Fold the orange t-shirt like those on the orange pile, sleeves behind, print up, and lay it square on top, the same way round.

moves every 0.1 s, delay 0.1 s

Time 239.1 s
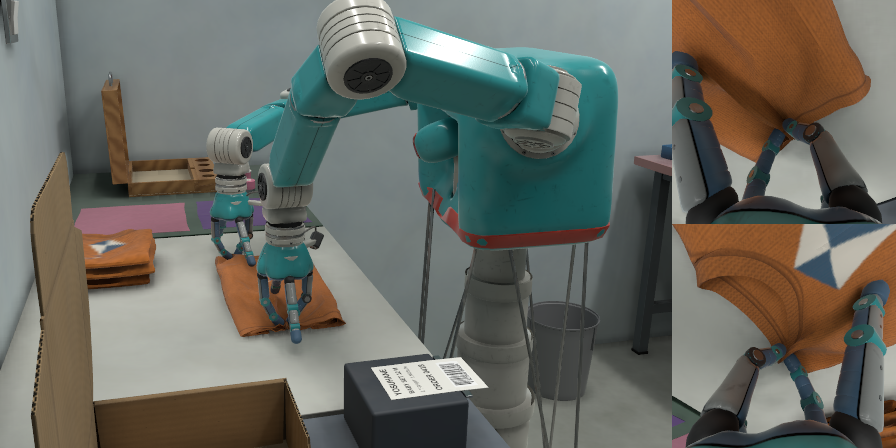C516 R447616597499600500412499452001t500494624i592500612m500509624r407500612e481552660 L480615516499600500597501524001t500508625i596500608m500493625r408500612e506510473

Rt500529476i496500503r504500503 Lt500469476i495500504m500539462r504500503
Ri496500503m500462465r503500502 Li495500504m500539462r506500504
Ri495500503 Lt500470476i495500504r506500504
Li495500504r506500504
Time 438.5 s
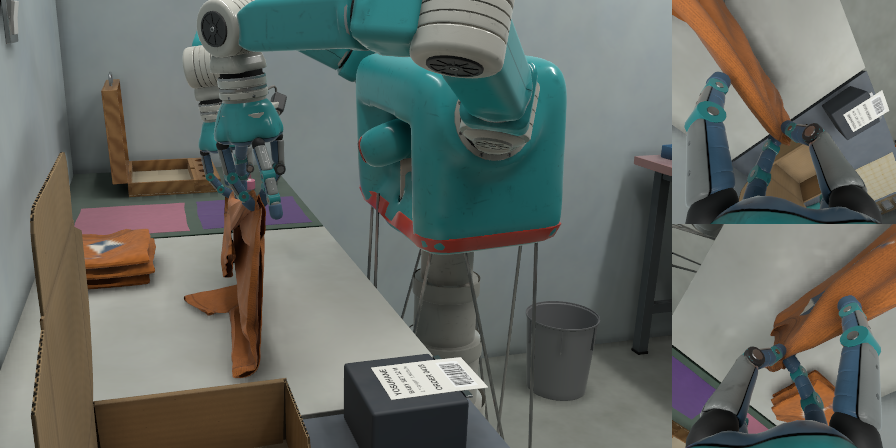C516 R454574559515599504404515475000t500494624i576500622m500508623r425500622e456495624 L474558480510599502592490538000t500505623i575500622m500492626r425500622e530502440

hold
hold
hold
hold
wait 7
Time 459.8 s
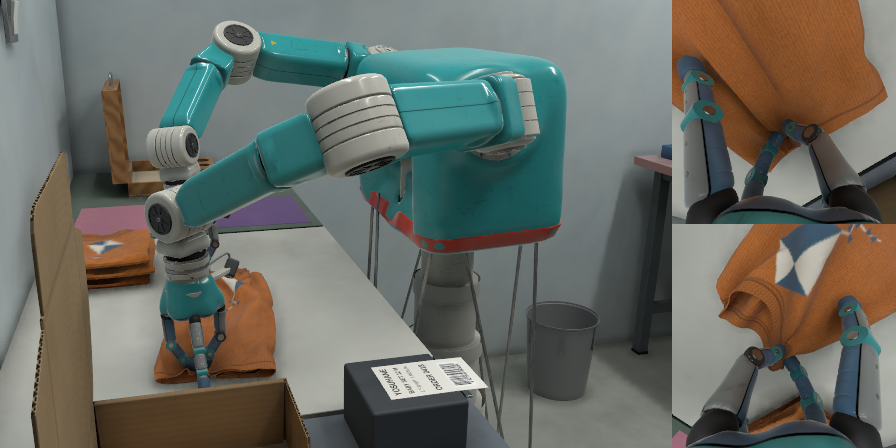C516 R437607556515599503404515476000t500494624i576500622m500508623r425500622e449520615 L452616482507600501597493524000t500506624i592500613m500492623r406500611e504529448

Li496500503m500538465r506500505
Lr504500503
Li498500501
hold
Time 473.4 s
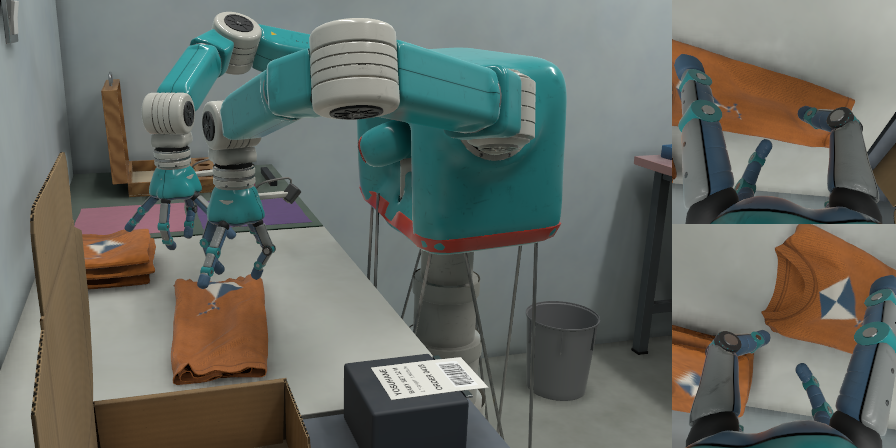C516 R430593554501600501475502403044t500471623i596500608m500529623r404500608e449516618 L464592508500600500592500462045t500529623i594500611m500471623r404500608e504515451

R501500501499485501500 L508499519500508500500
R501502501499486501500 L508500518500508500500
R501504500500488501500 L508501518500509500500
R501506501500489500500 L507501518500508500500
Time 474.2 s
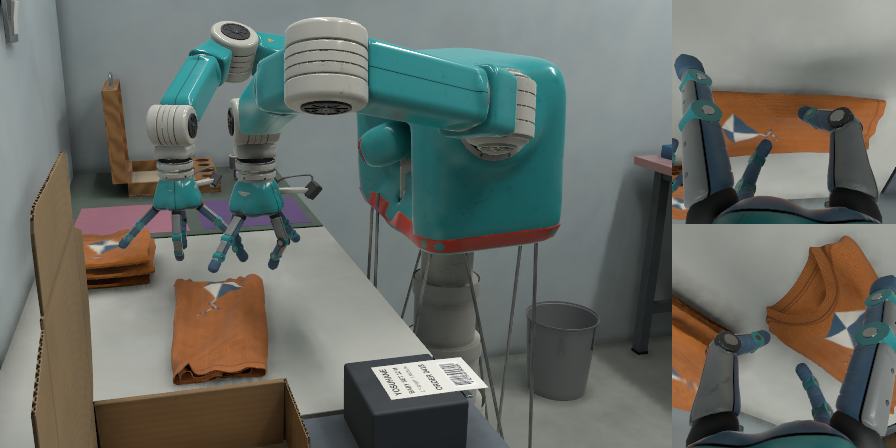C516 R430599554500600500512500401044t500471623i596500608m500529623r404500608e448520619 L470593523500600500580500441045t500529623i594500611m500471623r404500608e496515460

R501512501500492501500 L505501514500506500500
R502511501500493501500 L504500513500505500500
R502510501500494500500e500505498 L504500512500505500500
R501508501500495500500 L504500511500504500500
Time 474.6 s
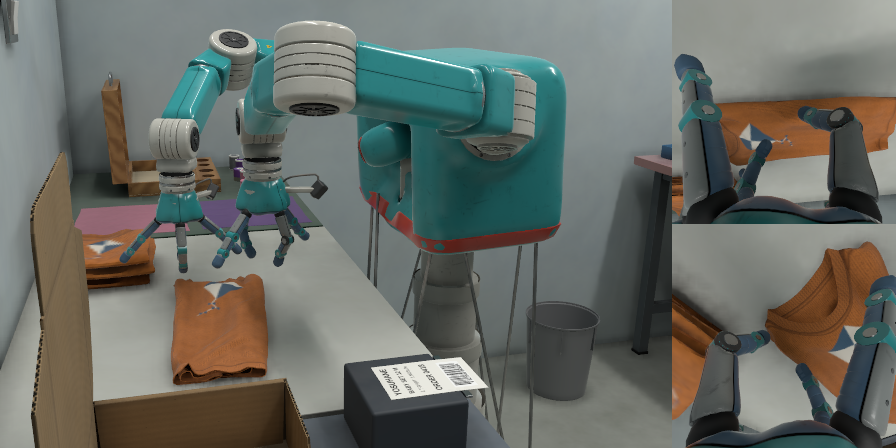C516 R430605555500600500524500403044t500471623i596500608m500529623r404500608e448523619 L472594529500600500575500434045t500529623i594500611m500471623r404500608e493516464

R500503500 L502499506500502500500
R501500500500499500500 L501499502
hold
hold
R501501500
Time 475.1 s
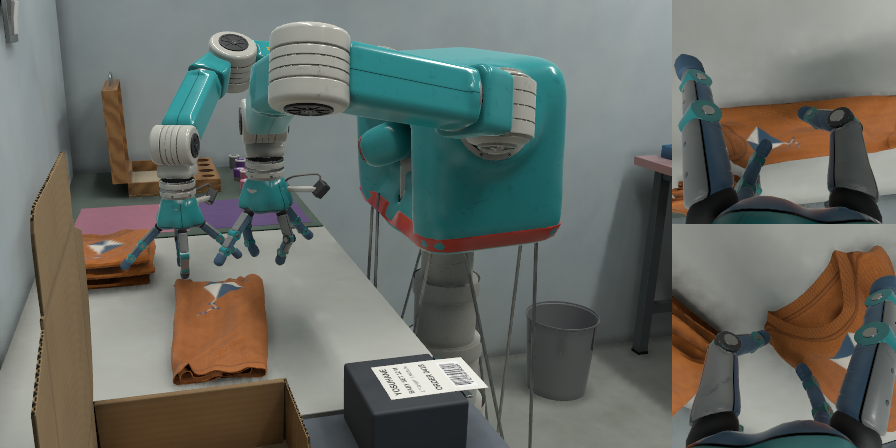C516 R430607555500600500527500404044t500471623i596500608m500529623r404500608e448525619 L472594531500600500573500432045t500529623i594500611m500471623r404500608e491516466

R501503500
R501505500
R501506501
R501507501
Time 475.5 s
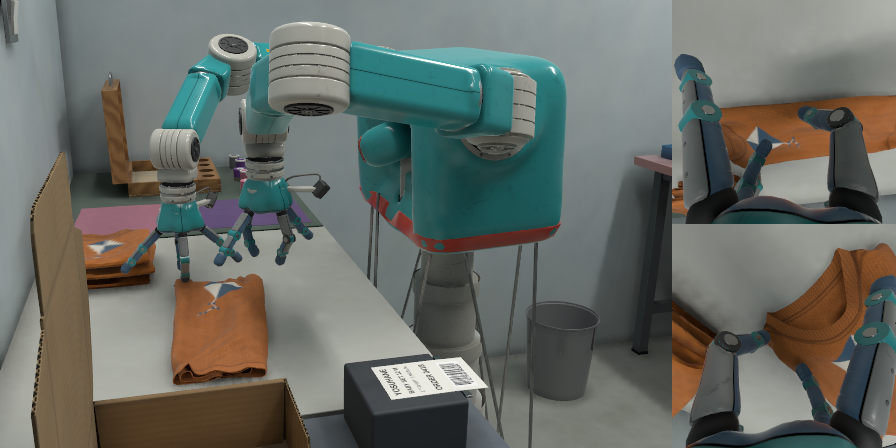C516 R430609555500600500527500404044t500471623i596500608m500529623r404500608e448526618 L472594531501600500573500432045t500529623i594500611m500471623r404500608e491516466

R501507500
R501507500
R501507500
R501507500
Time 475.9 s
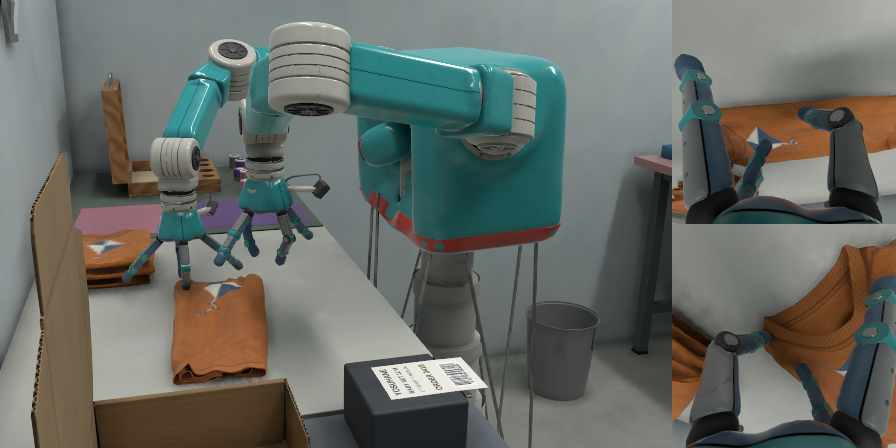C516 R430613555500600500527500404044t500471623i596500608m500529623r404500608e447528618 L472594531501600500573500432045t500529623i594500611m500471623r404500608e491516466

R501506500
R501505501
R501504501
Rm500501501
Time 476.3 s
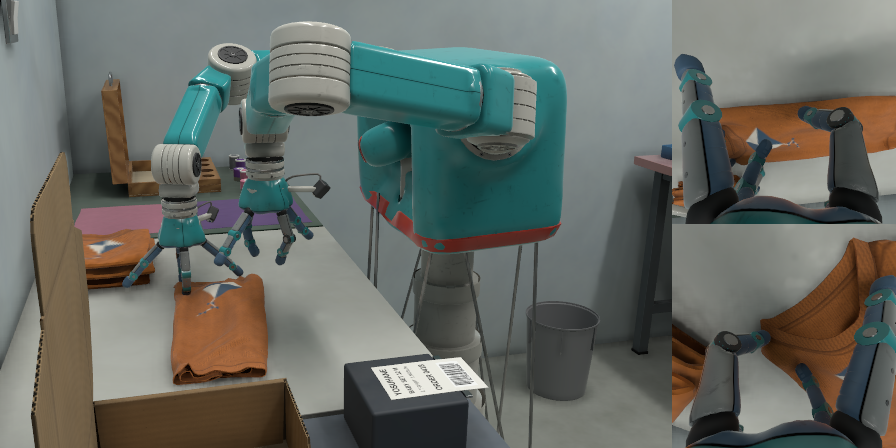C516 R431615554500600500527500404044t500471623i596500608m500528622r404500608e448530617 L472594531500600500573500432045t500529623i594500611m500471623r404500608e491516466

hold
Rm500502502
hold
Rt500504500m500499501
Rt500505500m500497501
hold
Rt500505500m500497501
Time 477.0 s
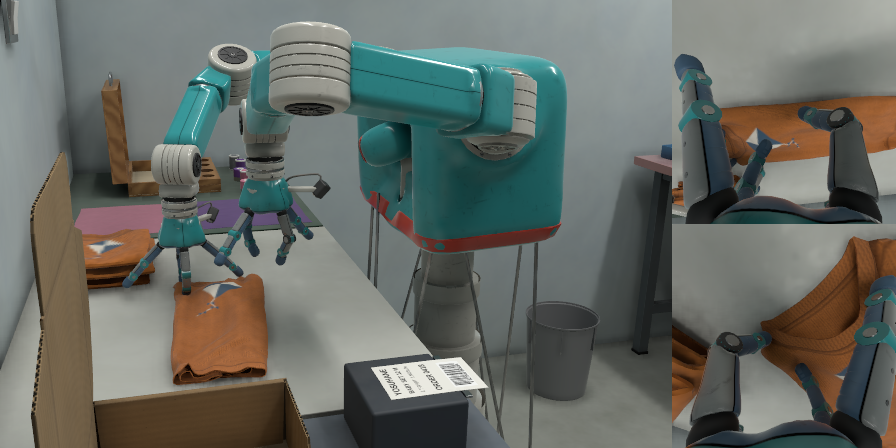C516 R431615554500600499527499404040t500474623i596500608m500527622r404500608e447531618 L472594531500600500573500432045t500529623i594500611m500471623r404500608e491516466

Rt500505500m500497501
Rm500497501
Rt500505500m500497501
Rt500505500m500497501
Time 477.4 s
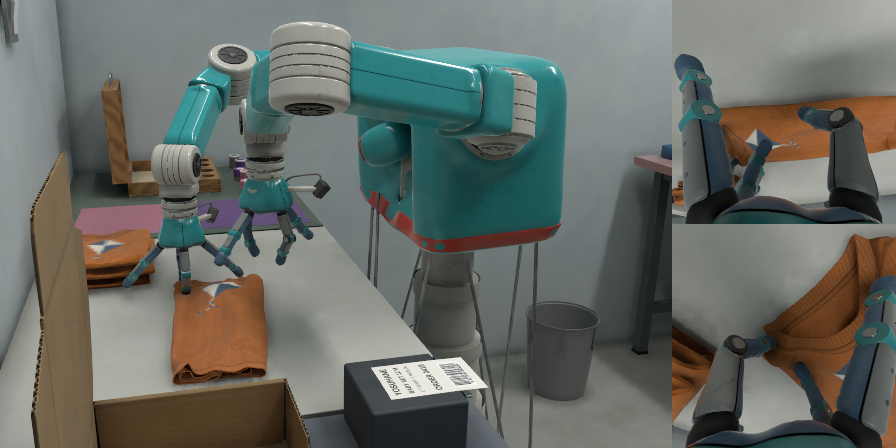C516 R431615554500600499527499404031t500479623i596500608m500524622r404500608e447531618 L472594531500600500573500432045t500529623i594500611m500471623r404500608e491516466

Rt500505500m500497501
Rt500505500m500497501
Rt500505500m500497501
Rt500505500m500502501
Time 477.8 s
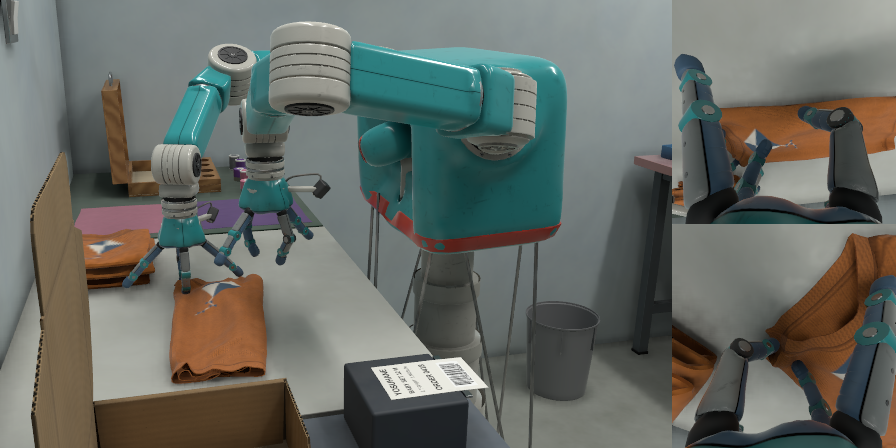C516 R431615554500600499527499404023t500484623i596500608m500521622r404500608e447531618 L472594531500600500573500432045t500529623i594500611m500471623r404500608e491516466

Rt500505500
Rt500506500
R501503502t500506500
Rt500506499m500502501
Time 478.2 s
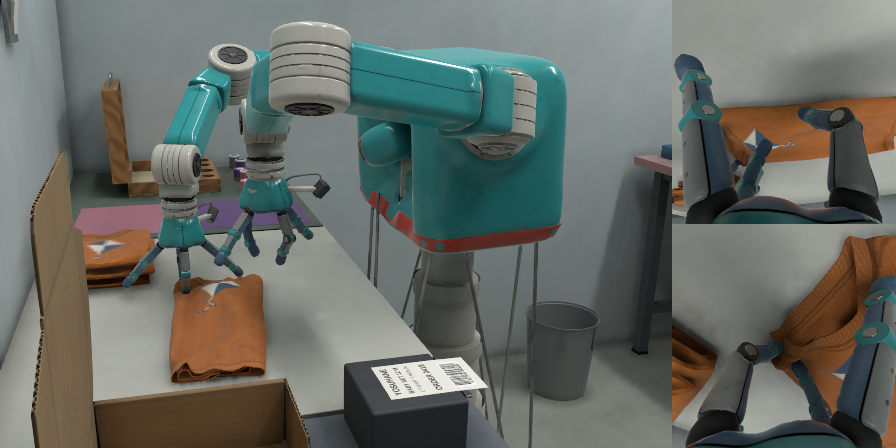C516 R430615554500600499527499404019t500490624i596500608m500522622r404500608e447530618 L472594531500600500573500432045t500529623i594500611m500471623r404500608e491516466

Rt500506499
Rt500506499m500502501
R501503501t500506499
Rt500503499
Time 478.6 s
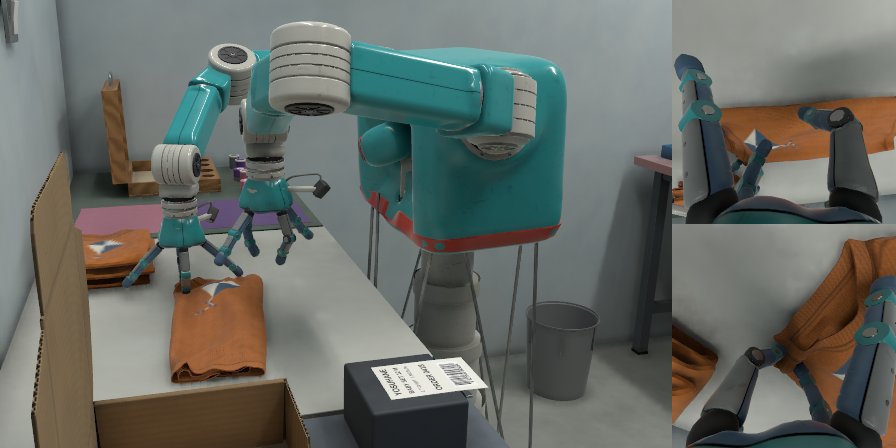C516 R430615555500600499527500404015t500495624i596500608m500522622r404500608e447530618 L472594531500600500573500432045t500529623i594500611m500471623r404500608e491516466

Rt500511492i498500502m500485494r503500502
Rt500520484i495500504m500471485r505500504
Rt500525477m500464475r505500504
Rt500522481i495500504m500468478r505500504
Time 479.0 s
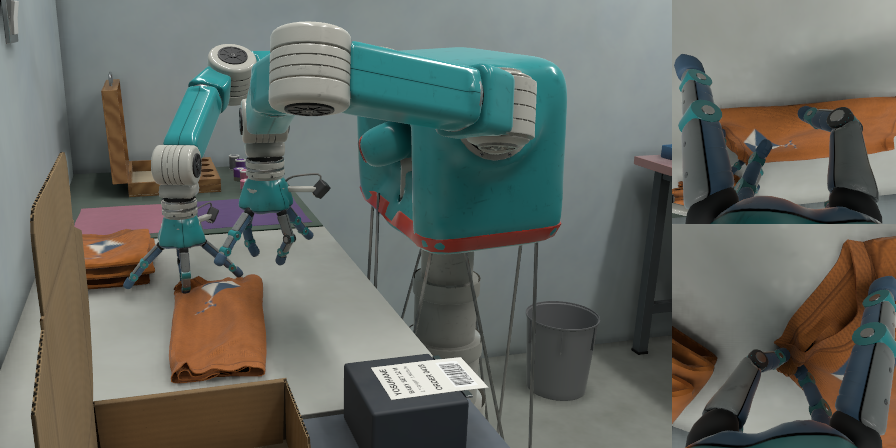C516 R431616554500600500527500404004t500501621i595500610m500518620r406500610e447531618 L472594531500600500573500432045t500529623i594500611m500471623r404500608e491516466

Rt500522481i495500504r505500504
Ri495500504r505500504
Ri494500504r506500504
Ri494500504r506500504
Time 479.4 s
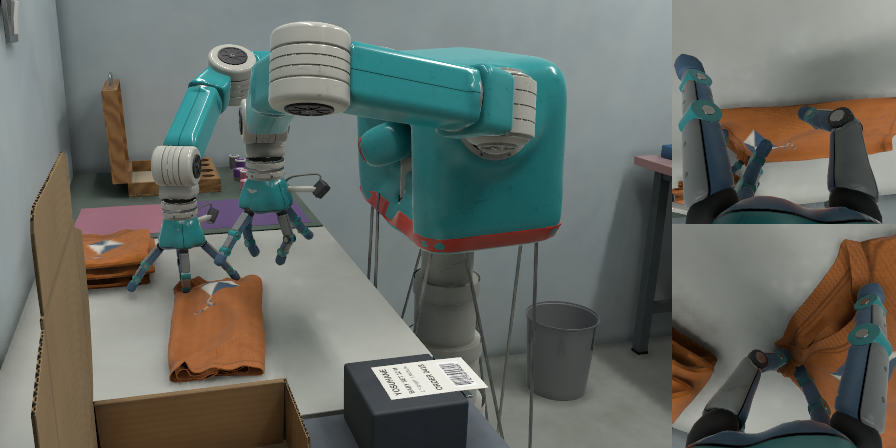C516 R430616554500600500527500404003t500501620i590500614m500517619r411500614e447531617 L472594531500600500573500432045t500529623i594500611m500471623r404500608e491516466

Ri494500504r506500504
Ri494500503r506500503
Rr506500503
hold
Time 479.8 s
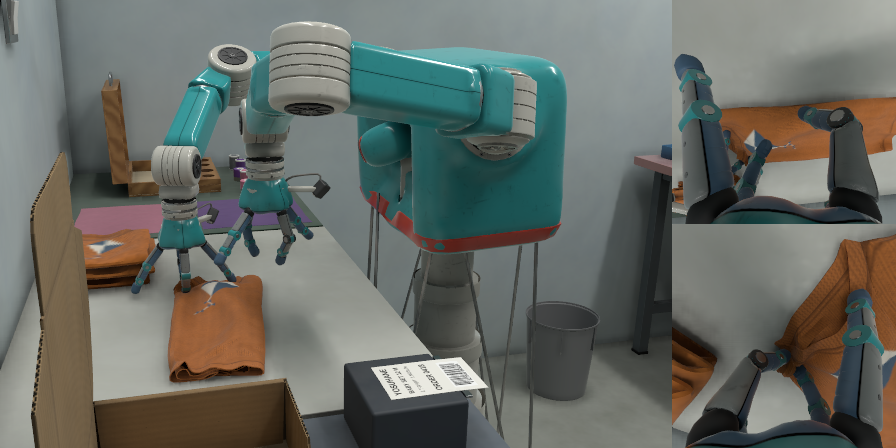C516 R430616555500600500527500404003t500501621i582500619m500517619r418500619e448531617 L472594531500600500573500432045t500529623i594500611m500471623r404500608e491516466

Ri496500502r504500502
Ri495500502
hold
hold
hold
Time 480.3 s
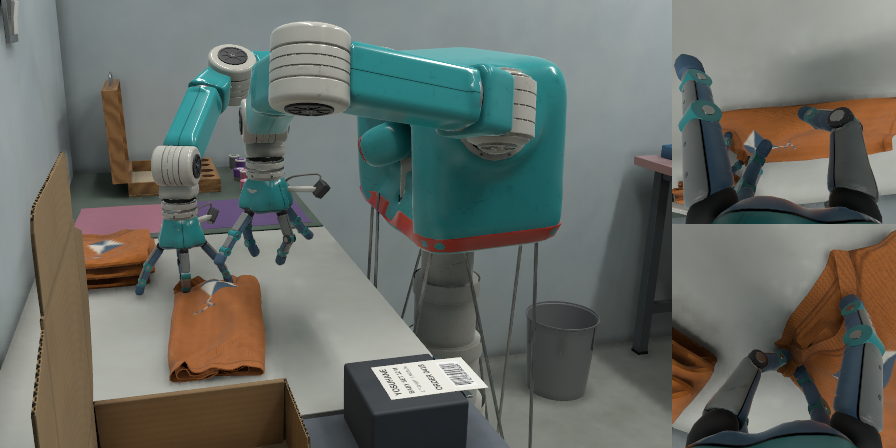C516 R431616555500600500527500404003t500501621i576500621m500517619r425500622e448531617 L472594531500600500573500432045t500529623i594500611m500471623r404500608e491516466

hold
Rr501500500
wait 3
L500500506
L500501511500501500500
L500502514
L500503516500501500500
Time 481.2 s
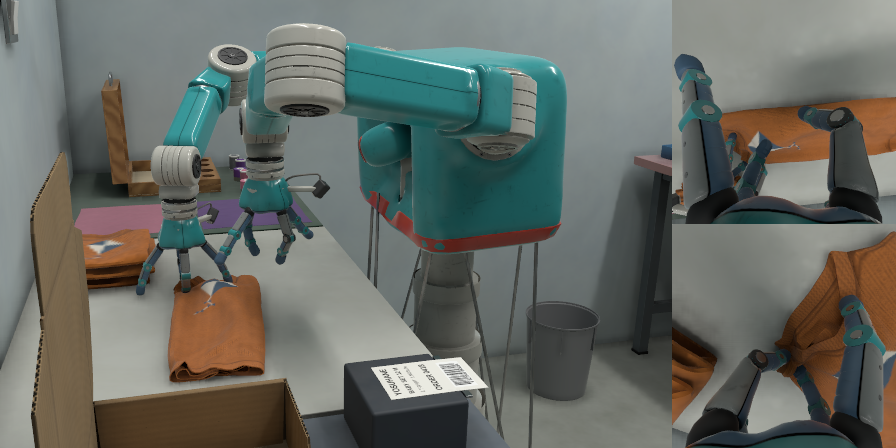C516 R431616555500600500527500404003t500501621i576500621m500517619r425500622e448531617 L472594534501600500572500431045t500529623i594500611m500471623r404500608e490516468

L499504518500501501500
L499505519500502501500e490502520
L498506520
L497507520500501500500
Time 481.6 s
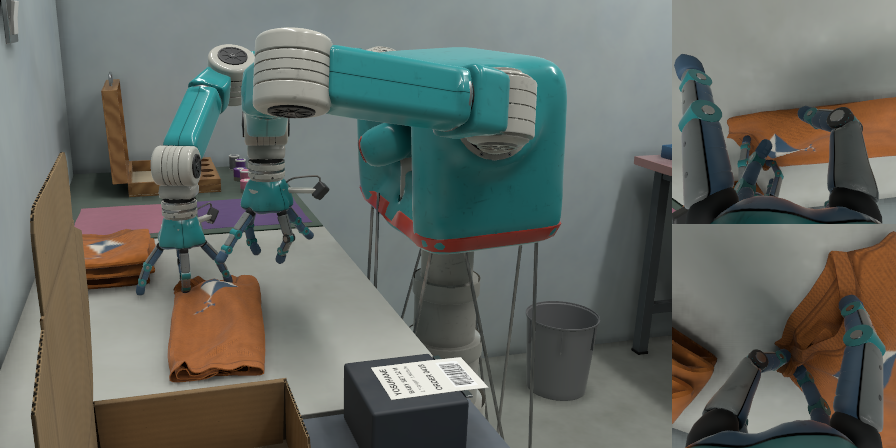C516 R431616555500600500527500404003t500501621i576500621m500517619r425500622e448531617 L472597542500600500571500429045t500529623i594500611m500471623r404500608e486518475

L496508519500501500500
L494508519500502500500
L492508518
L492508516500501501500
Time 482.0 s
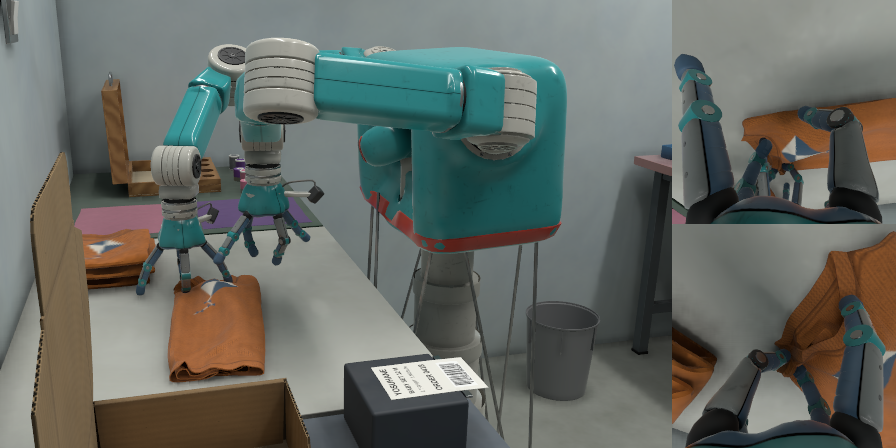C516 R431616555500600500527500404003t500501621i576500621m500517619r425500622e448531617 L469601551500600500569500428045t500529623i594500611m500471623r404500608e482521483

L492508515500501502500
L492508514500502502500
L493508513
L494507511500501501500
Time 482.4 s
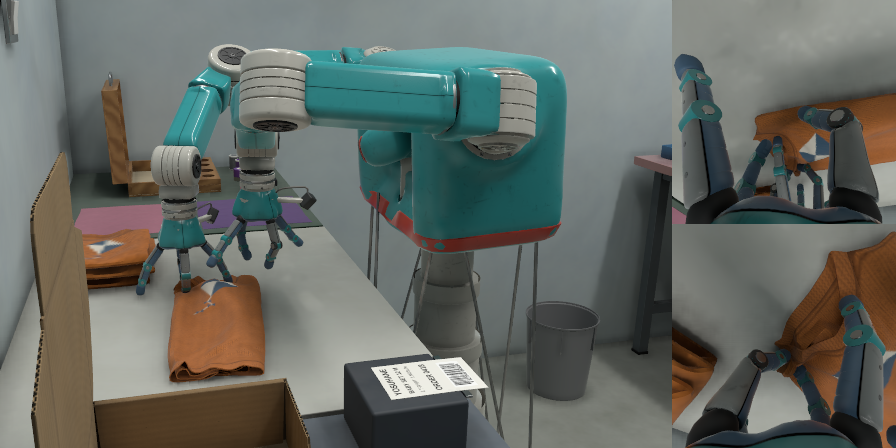C516 R431616555500600500527500404003t500501621i576500621m500517619r425500622e448531617 L465605557498600500568501427045t500529623i594500611m500471623r404500608e480525490

L495506509
L496505508500501501500
hold
L500500501
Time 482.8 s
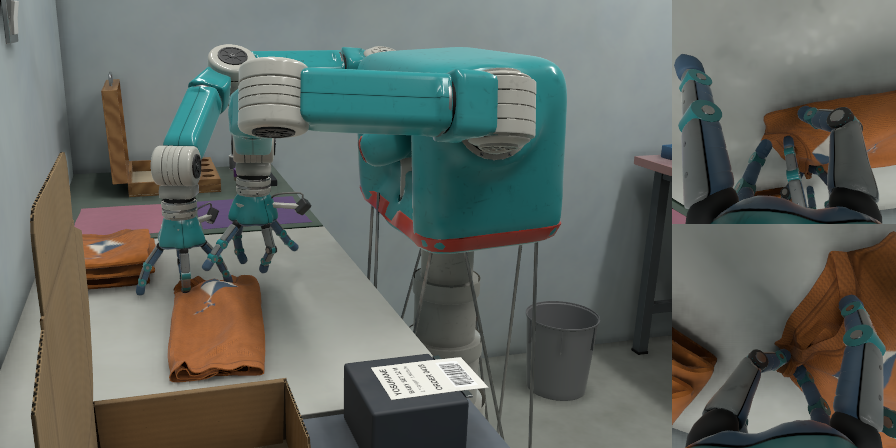C516 R431616555500600500527500404003t500501621i576500621m500517619r425500622e448531617 L463608561497600500567501426045t500529623i594500611m500471623r404500608e478527495

hold
hold
L500500500
L500502500
L499504500
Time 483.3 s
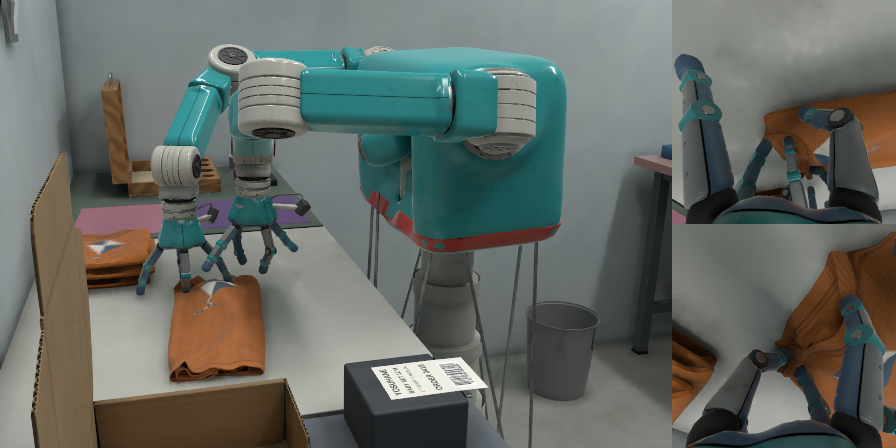C516 R431616555500600500527500404003t500501621i576500621m500517619r425500622e448531617 L463608561497600500567502426045t500529623i594500611m500471623r404500608e478528495

L498505500500501499500
L498506499
L499506499500501500500
L499506500500501500500
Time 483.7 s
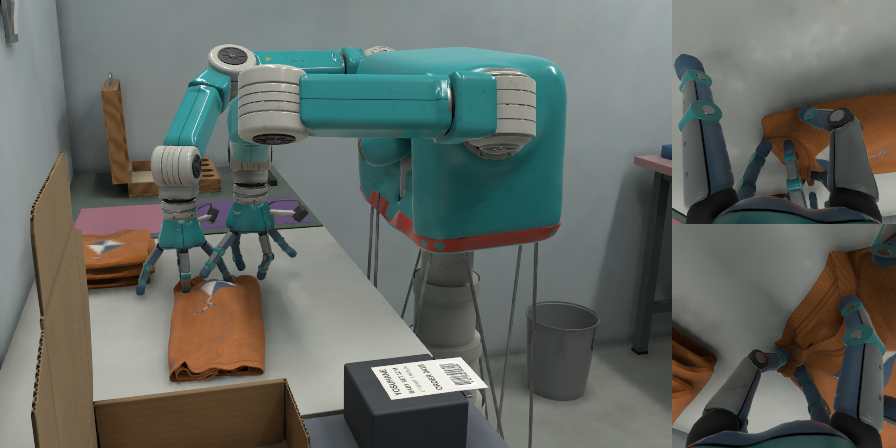C516 R431616555500600500527500404003t500501621i576500621m500517619r425500622e448531617 L462611561498600500566501425045t500529623i594500611m500471623r404500608e478530496

L499507500500501499500
L500507500500501499500
L500505500500501499500
L500504500500501499500
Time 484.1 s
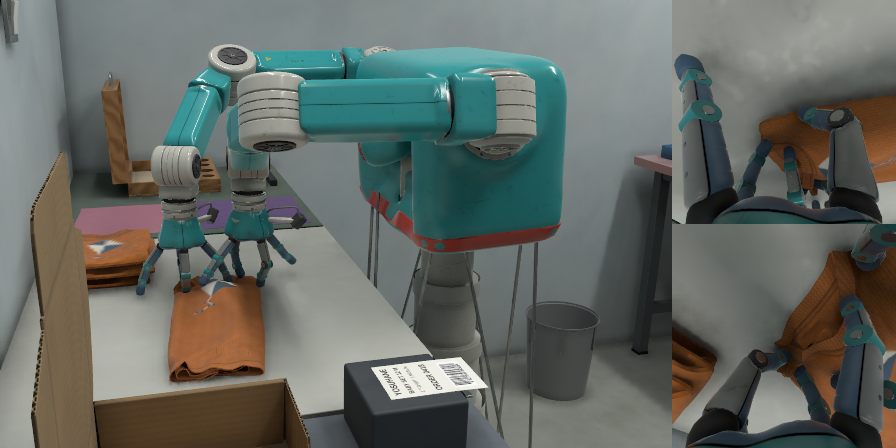C516 R431616554500600500527500404003t500501621i576500621m500517619r425500622e448531617 L462615561499600500565500424045t500529623i594500611m500471623r404500608e478532496

L500503500
L500501500500501500500
hold
hold
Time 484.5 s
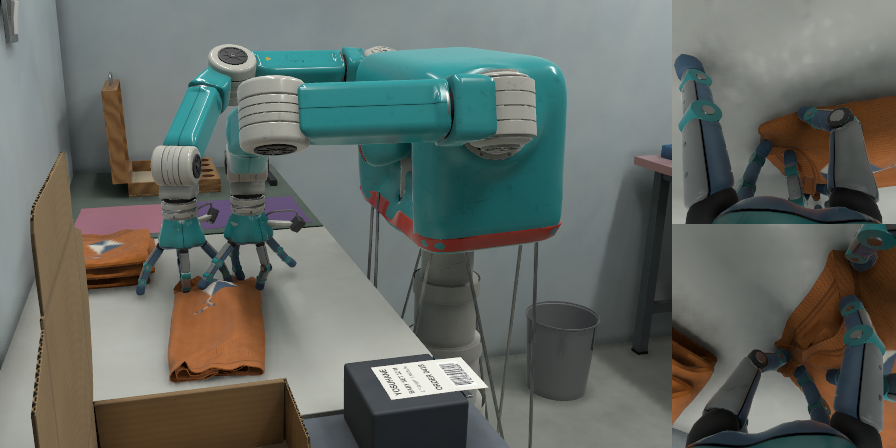C516 R431616555500600500527500404003t500501621i576500621m500517619r425500622e448531617 L461616561500600500564500423045t500529623i594500611m500471623r404500608e478533496

Lt500496500m500503500
Lt500495500m500504500
Lt500495500
Lt500495500m500504500
Lt500495500m500504500
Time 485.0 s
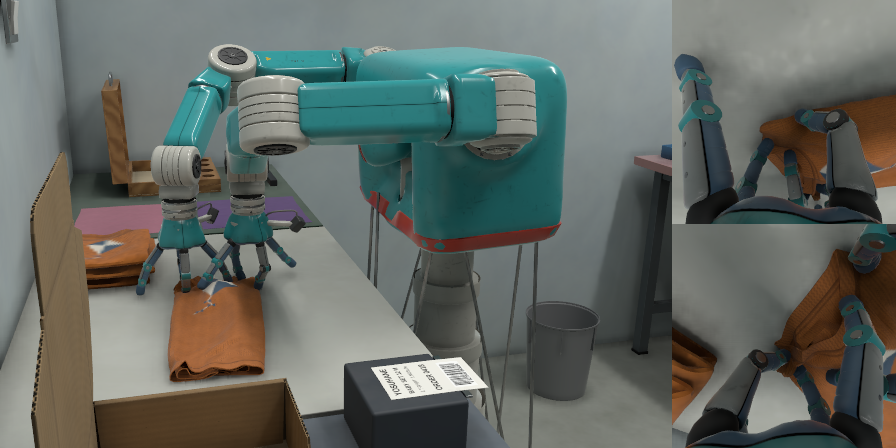C516 R431616555500600500527500404003t500501621i576500621m500517619r425500622e448531617 L461616561500600500564500423037t500524623i594500611m500474623r404500608e478533496

Lt500495500
Lt500495500m500504500
Lt500495500m500504500
Lt500495500
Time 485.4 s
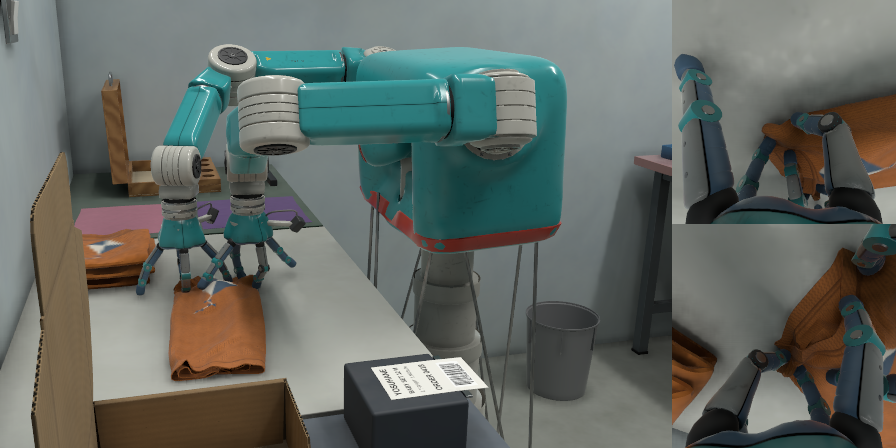C516 R431616555500600500527500404003t500501621i576500621m500517619r425500622e448531617 L461616561500600500564500423027t500519623i594500611m500478623r404500608e478533496

Lt500495500m500504500
Lt500495500m500504500
Lt500495500m500504500
Lt500495500m500504500
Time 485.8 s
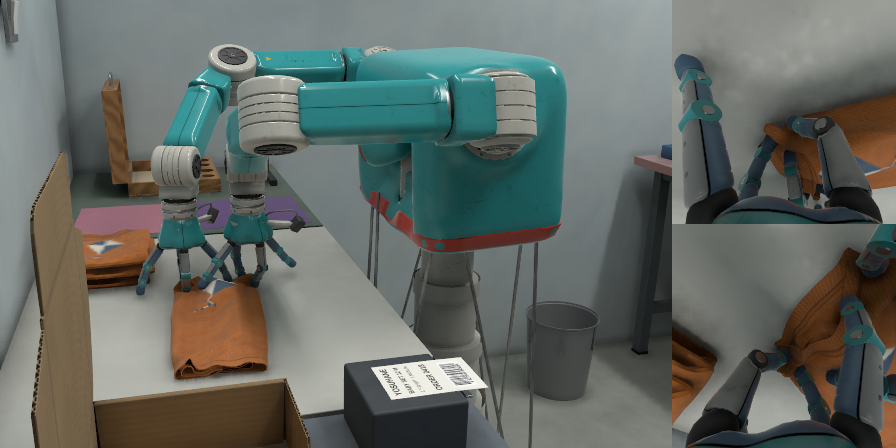C516 R431616555500600500527500404003t500501621i576500621m500517619r425500622e448531617 L461616561500600500564500423018t500513623i594500611m500482623r404500608e478533496

Lt500495500m500504500
Lt500495500m500505500
Lt500495500m500505500
Lt500495500m500505500
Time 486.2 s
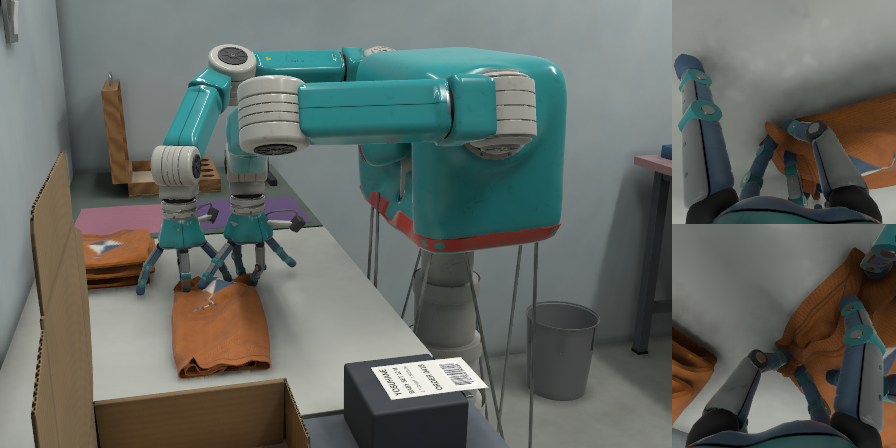C516 R431616555500600500527500404003t500501621i576500621m500517619r425500622e448531617 L461616561500600500564500423009t500508623i594500611m500485623r404500608e478533496

Lt500494500m500506500
Lt500494499m500507499
Lt500493496i502500498m500510495
Lt500481487i499500500m500526483r504500503
Lt500472478i497500502m500538469r505500504
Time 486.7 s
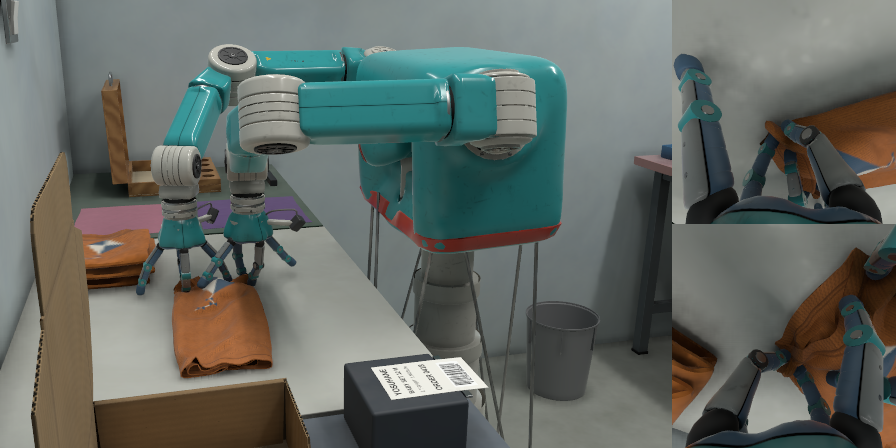C516 R431616555500600500527500404003t500501621i576500621m500517619r425500622e448531617 L461615561500600500564500423005t500505625i594500610m500487625r404500608e478533496

Lt500470475i495500504m500540465r505500504
Li496500503r505500504
Li497500502r505500504
Lr505500504
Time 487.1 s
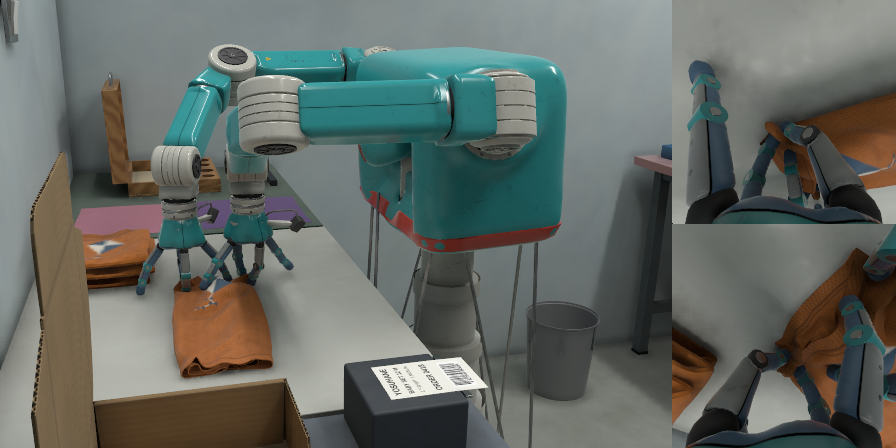C516 R431616555500600500527500404003t500501621i576500621m500517619r425500622e448531617 L461616561500600500564500423002t500504624i588500615m500488624r408500612e478533496

Li499500500r506500504
Lr506500504
Lr506500504
Lr506500503
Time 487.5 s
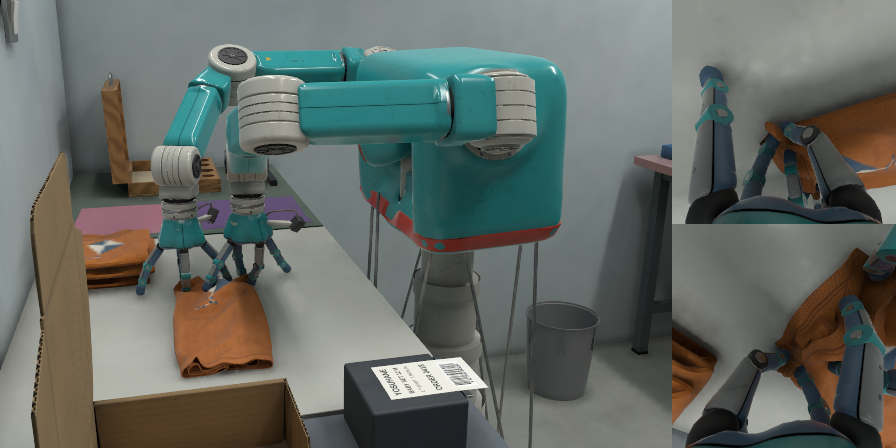C516 R431616555500600500527500404003t500501621i576500621m500517619r425500622e448531617 L461616561500600500564500423002t500504624i581500620m500488624r414500617e478533496

Lr506500503
Lr505500503
Lr506500503
hold
hold
Lr505500502
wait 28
R501495500 L501495499501499501500
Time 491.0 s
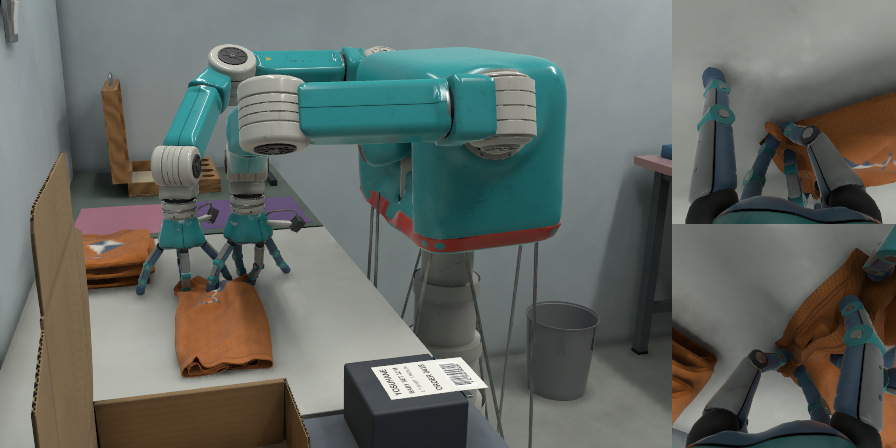C516 R431616555500600500527500404003t500501621i576500621m500517619r425500622e448531617 L461616561500600500564500423002t500504624i581500620m500488624r421500620e478533496

R500490498500501501500 L502489497502499502500
R500484497 L501484496503499502500
R501481496500501501500e502485498 L501482496503498503500
R500479496499502502500 L502480496503498503500
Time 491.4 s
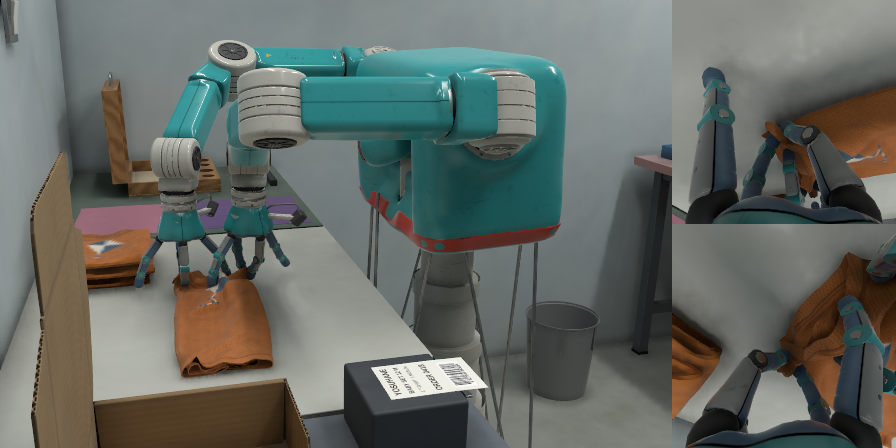C516 R430611554499600500526500404002t500501621i575500622m500517619r425500622e448529617 L461611559497600503565504424002t500504624i581500620m500488624r424500621e479531493

R500478495 L501478495503498503500
R499476495500501502500 L500476495503498504500
R499475495500502502500 L500476494504497505500e506482486
R499474494499502502500 L500475494505497505500
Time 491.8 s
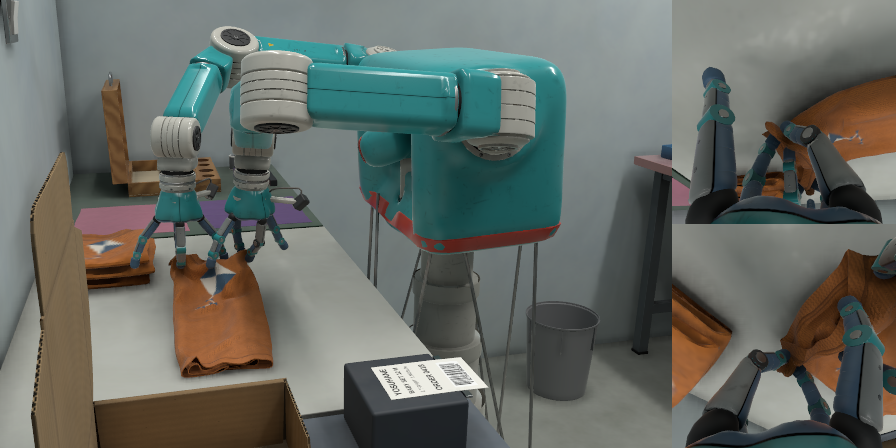C516 R430602551496600499524500403002t500501621i575500622m500517619r425500622e448522617 L461602557491599507567511427002t500504624i581500620m500488624r424500621e480525487

R498475494499502502500 L500475494505497505500
R497475494500502502500 L499475494505497505500
R497474494500502502500 L498475493504497505500
R498475494499502502500 L498475493504498505500
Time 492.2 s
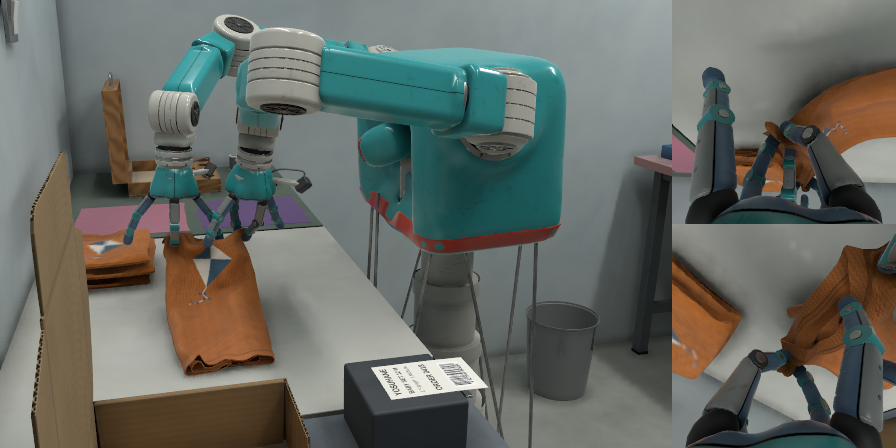C516 R428591549493600499521500402002t500501621i575500622m500517619r425500622e450517616 L460591554483598514569522431003t500504624i581500620m500488624r424500621e484518480

R497476494499502502500e505486497 L498476493504498505500
R497477494499502502500 L497477494504497505500
R497479495500502502500 L497479494504497504500
R497482496 L497481495504498504500
